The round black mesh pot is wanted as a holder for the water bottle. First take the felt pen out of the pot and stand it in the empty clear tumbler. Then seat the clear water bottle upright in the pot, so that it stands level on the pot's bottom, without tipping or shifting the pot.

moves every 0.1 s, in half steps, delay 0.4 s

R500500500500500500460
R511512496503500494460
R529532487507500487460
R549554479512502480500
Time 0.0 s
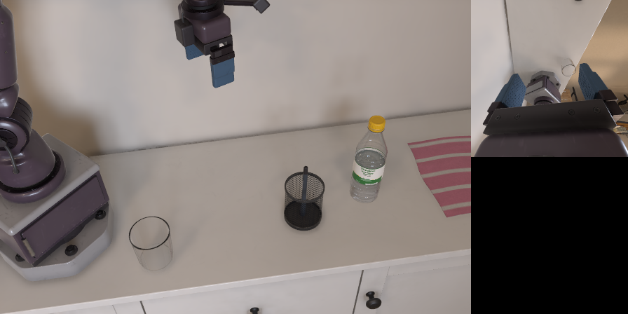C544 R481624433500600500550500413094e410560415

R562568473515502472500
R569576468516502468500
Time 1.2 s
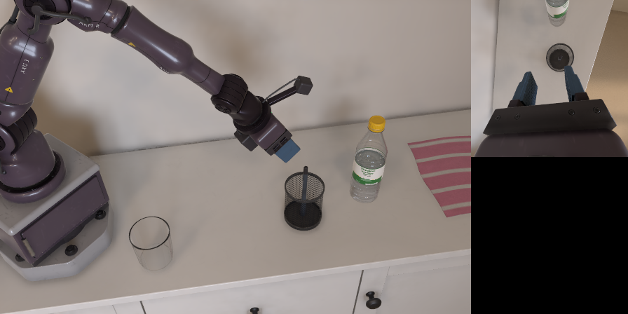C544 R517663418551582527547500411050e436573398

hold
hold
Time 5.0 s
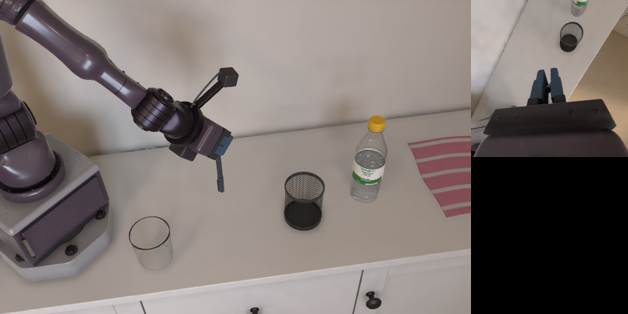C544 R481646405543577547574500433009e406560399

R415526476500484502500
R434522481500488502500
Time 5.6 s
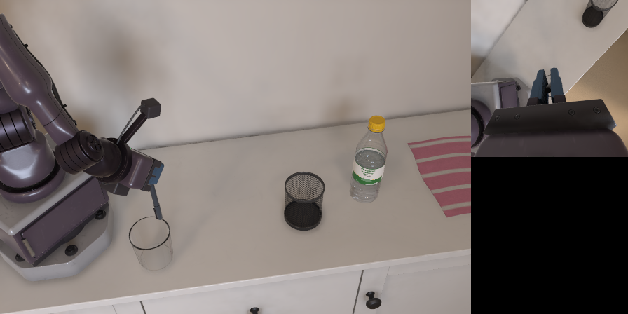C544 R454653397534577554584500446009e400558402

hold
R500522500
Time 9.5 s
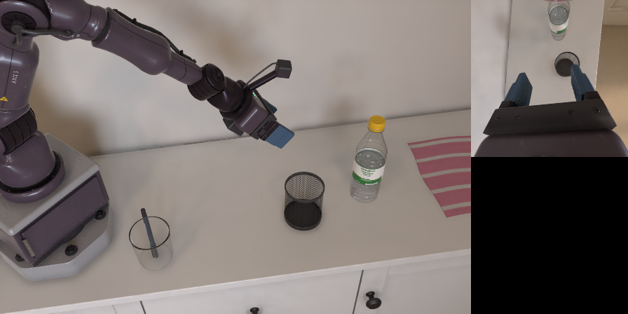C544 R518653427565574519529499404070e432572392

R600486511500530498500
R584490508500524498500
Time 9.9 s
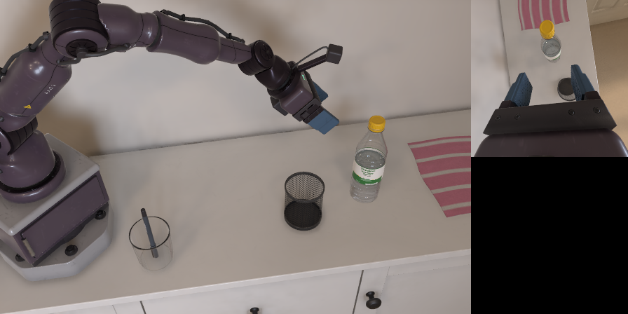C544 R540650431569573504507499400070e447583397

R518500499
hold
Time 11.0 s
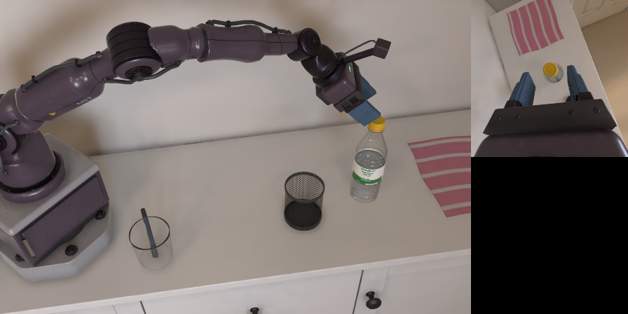C544 R558653432569572494492500400058e459599404

R515522499
R508512500
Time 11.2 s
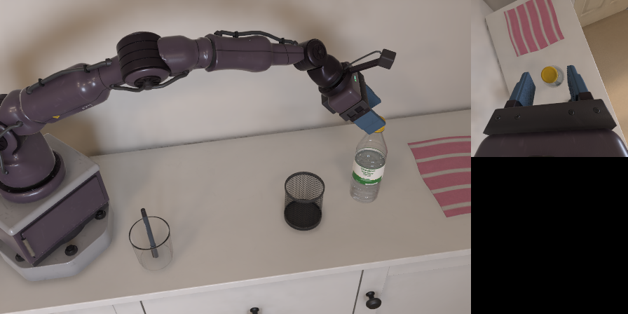C544 R560656432569572495492500400058e460601405

hold
R500500500
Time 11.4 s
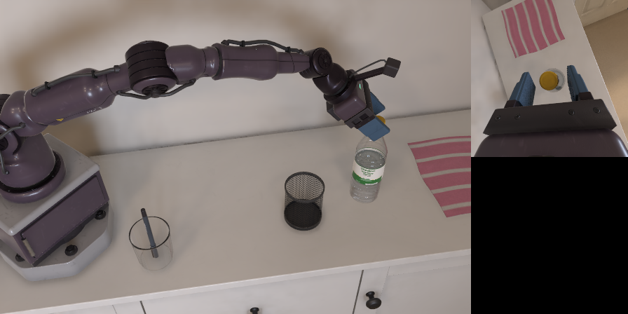C544 R563661432569572495492500400058e463607407

R500500500500500500460
R500500500500500500460
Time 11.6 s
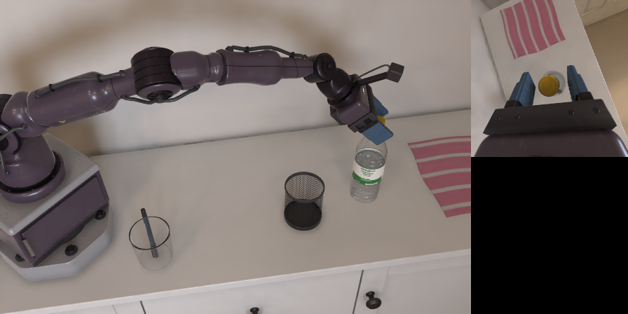C544 R564663432569572495492500400058e464609407

R500500500500500500460
R500502500500500500469
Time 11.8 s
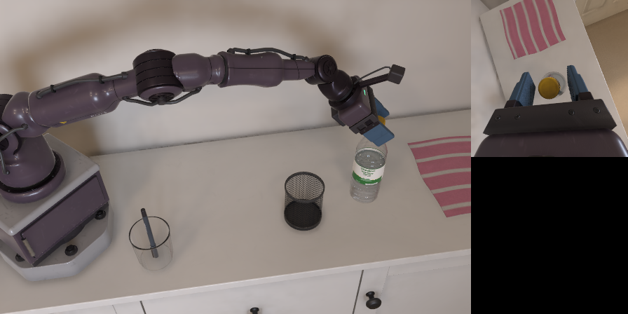C544 R565663432569572495492500400058e464609407

hold
hold
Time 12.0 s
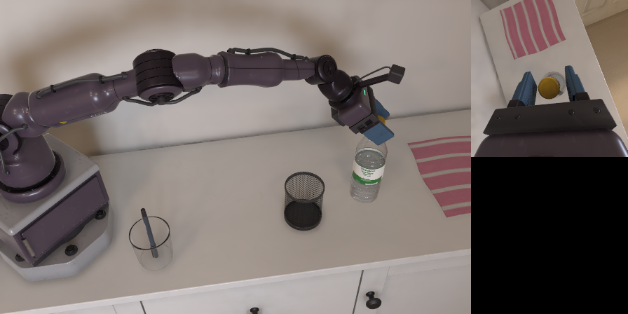C544 R565663432569572495492500400031e464609407

R500480500
R500458500
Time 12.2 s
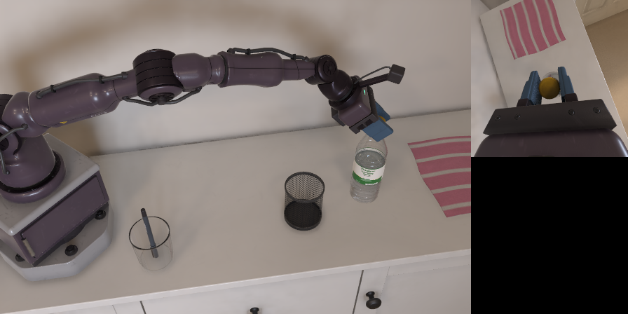C544 R565663432569572495492500400031e464609407

R498428498
R491414496
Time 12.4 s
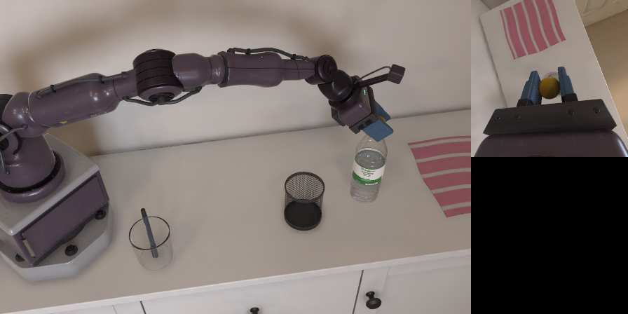C544 R565663432569572495492500400031e464609407

R476408489
R458414484500498500500
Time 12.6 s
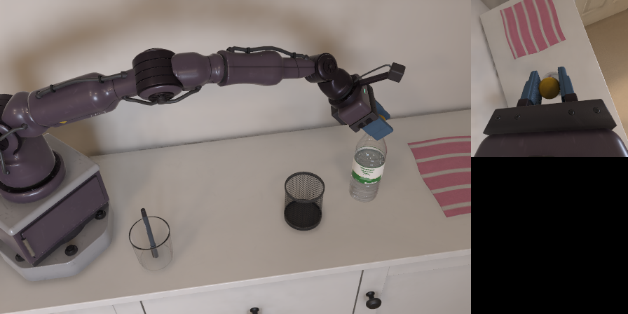C544 R564659432569572495492500400031e463607407

R439430476
R422450469500498500500
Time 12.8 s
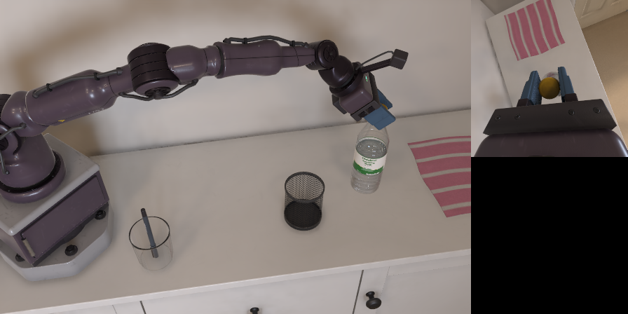C544 R564650432569572495492500400031e461603406

R413472465
R411490463
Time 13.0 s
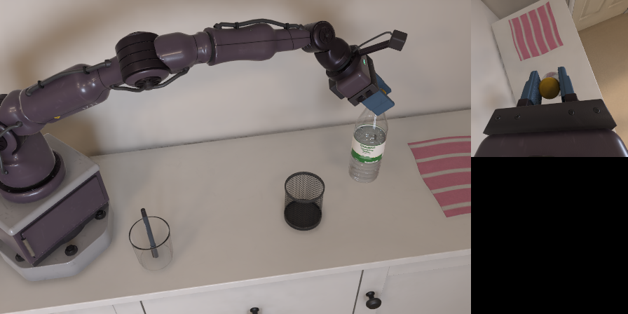C544 R561643430569572495492500400031e460600404

R419500468500498502500
R430504472
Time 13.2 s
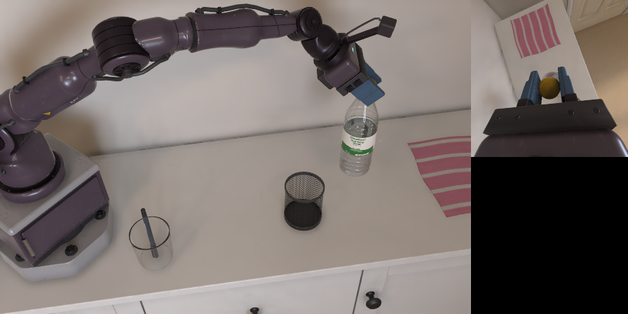C544 R551635427570572496494500400031e450586398

R447504480
R464502485
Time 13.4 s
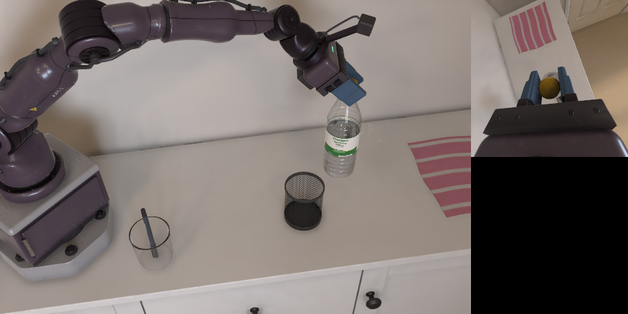C544 R542634423570571496494500400031e442579394

R481500492
hold
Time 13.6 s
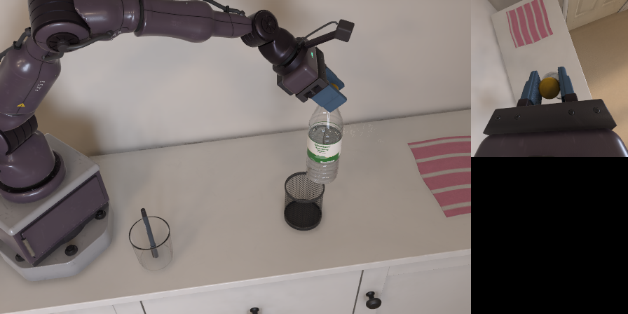C544 R536634420570572496495500400031e438576393

hold
hold
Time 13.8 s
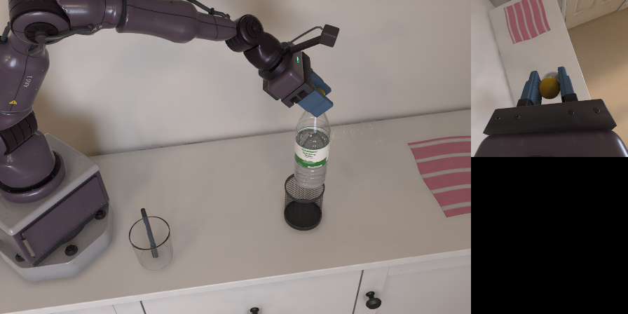C544 R530635418569572496495500400031e432571393

R498508500
R498518500
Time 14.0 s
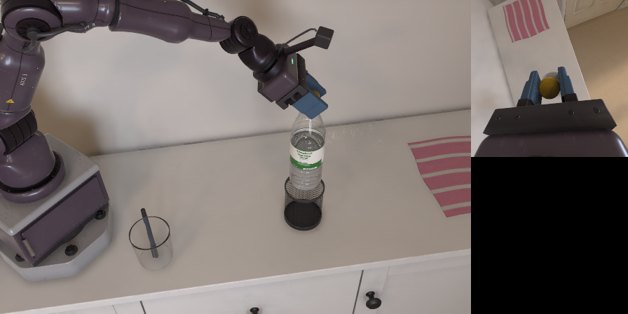C544 R529635417569572496495500400031e431571393

R498524500
R498528500
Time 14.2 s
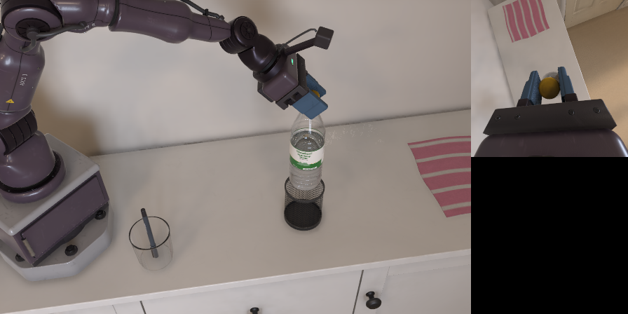C544 R529635417569572496495500400031e431571393

R500536502
R500542500
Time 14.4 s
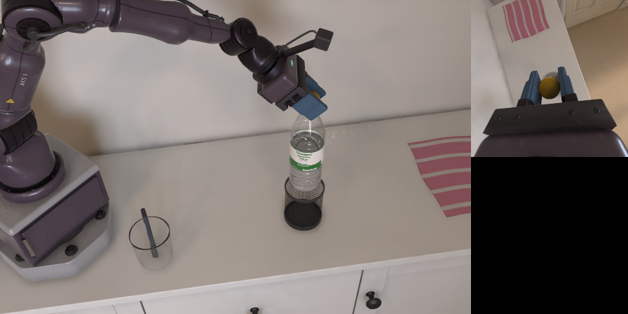C544 R529636417569572496495500400031e431571393

R500550500
R498558500
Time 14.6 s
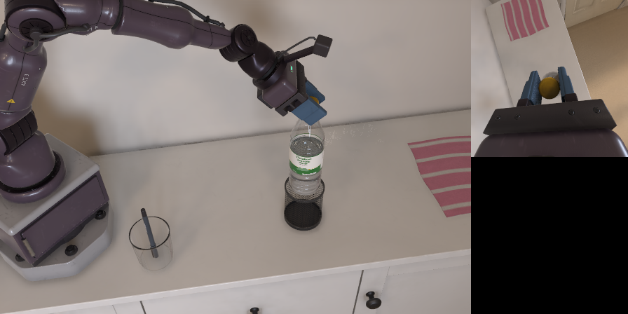C544 R529639417569572496495500400031e432571393

R498558502
R498552500
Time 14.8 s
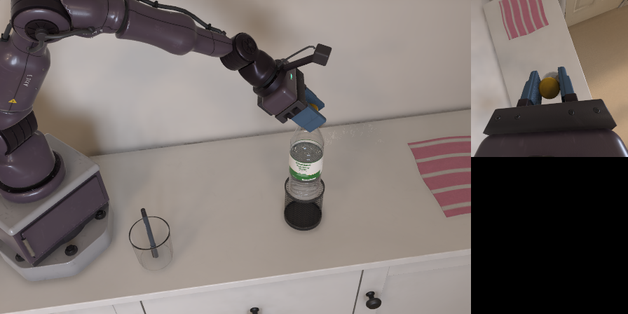C544 R529643417569572496495500400031e434572394

R498540500
R498526500
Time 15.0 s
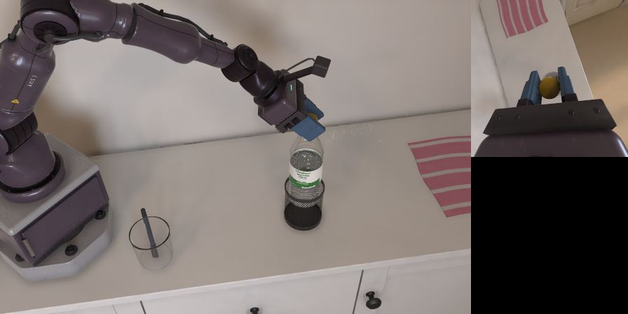C544 R529649417569572496495500400031e436573395

R500518500
R500516500
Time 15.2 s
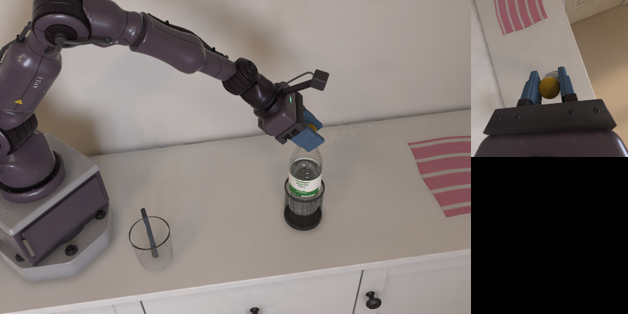C544 R529656418569572496495500400031e439575396

R500508500
hold
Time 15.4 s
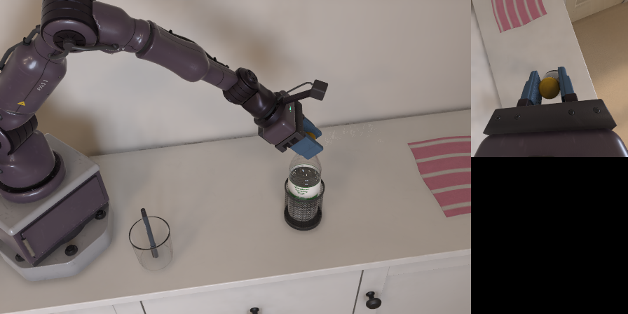C544 R529660417569572496495500400031e442578395

hold
R500502500500500500519
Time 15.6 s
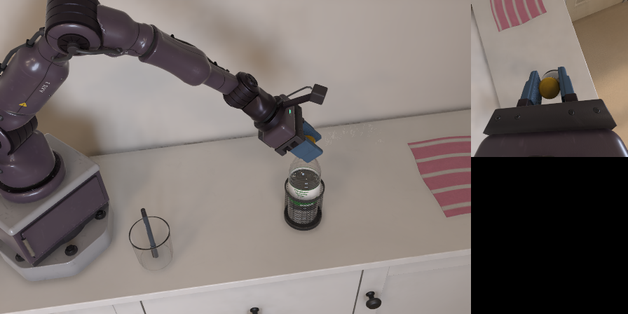C544 R529662417569572496495500400031e443579395

hold
hold
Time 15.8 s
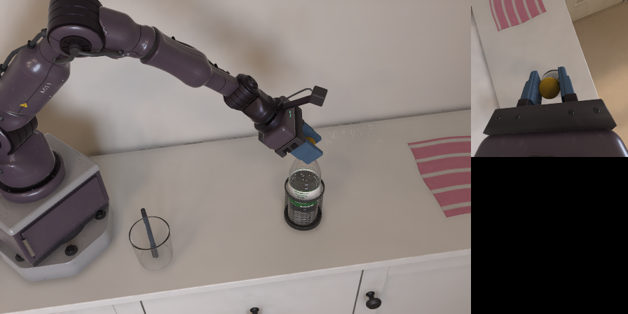C544 R529662417569572496495500400031e443579395

hold
R492490500500500500530
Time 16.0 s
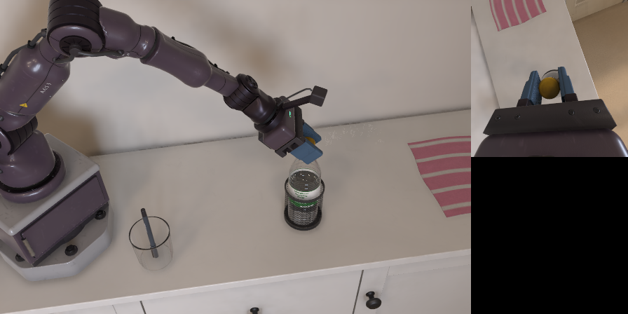C544 R529662417569572496495500400041e443579395

R477472502
R467450502
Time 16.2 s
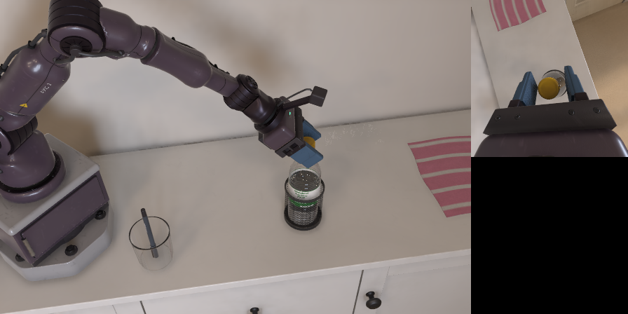C544 R529662417569572496495500400050e443579395

R465436501
R469424502
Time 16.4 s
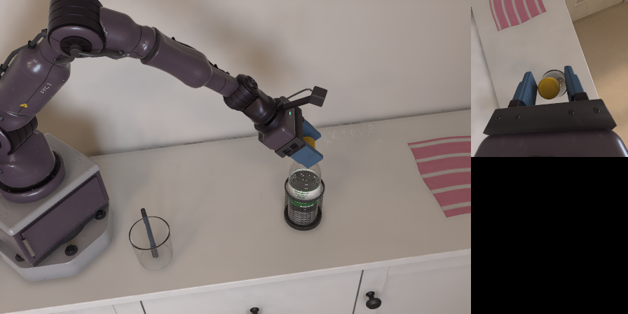C544 R529662417569572496495500400060e443579395

R479418502
R488426500
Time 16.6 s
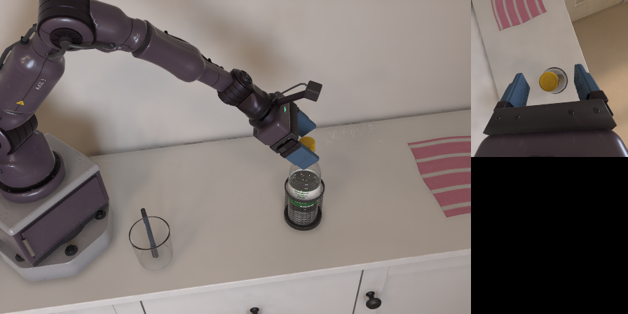C544 R525656418570572496495500400080e437574396

R494442501
R498464502
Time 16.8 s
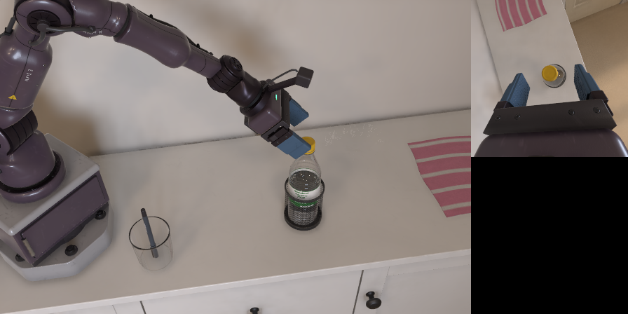C544 R521648418570572496495500400080e430569398

R500484500
hold
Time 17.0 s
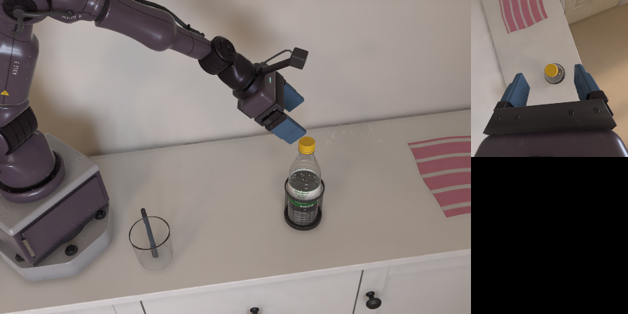C544 R519640418570572496495500400080e425566398

hold
hold
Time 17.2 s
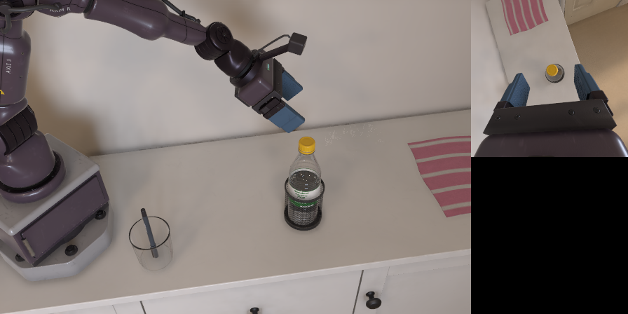C544 R519635418569572496495500400080e423565398

hold
hold
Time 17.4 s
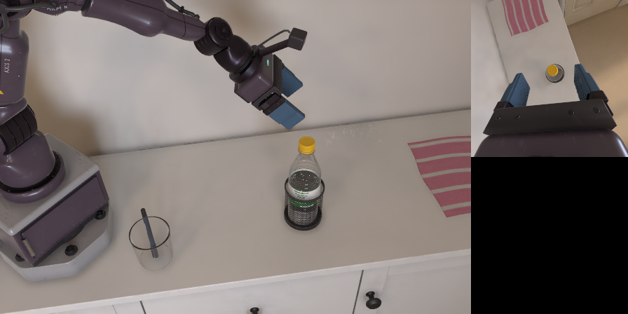C544 R519635418569572496495500400080e423565397

hold
hold
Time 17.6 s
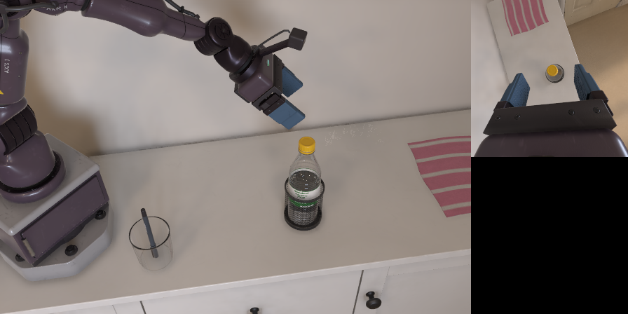C544 R519635418569572496495500400080e423565397

hold
hold
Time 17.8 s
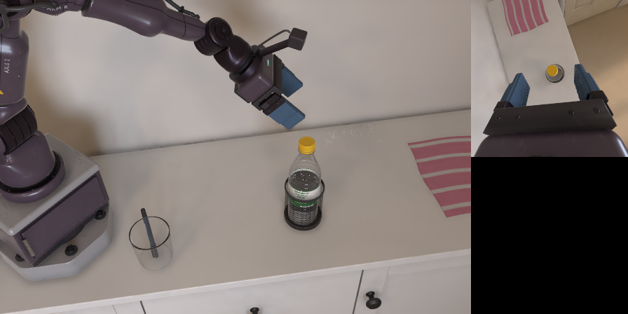C544 R519635418569572496495500400080e423565398

hold
hold
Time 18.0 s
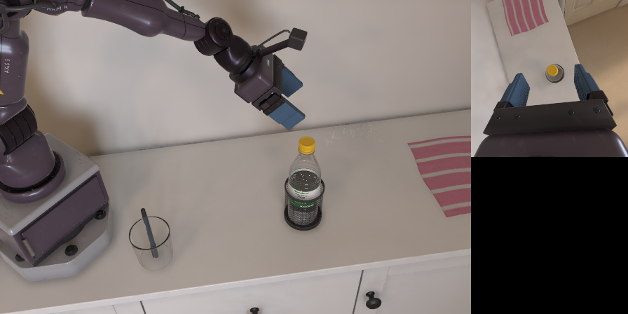C544 R519635418569572496495500400080e423565397

hold
hold
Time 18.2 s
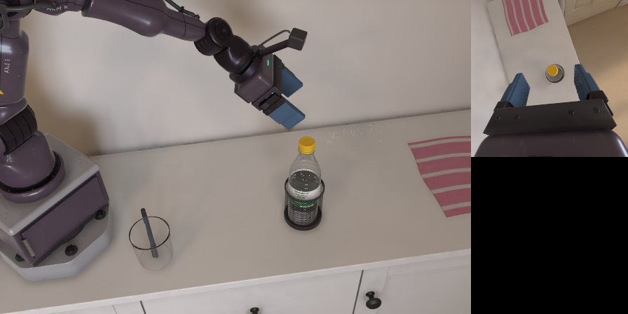C544 R519635418569572496495500400080e423565397

done
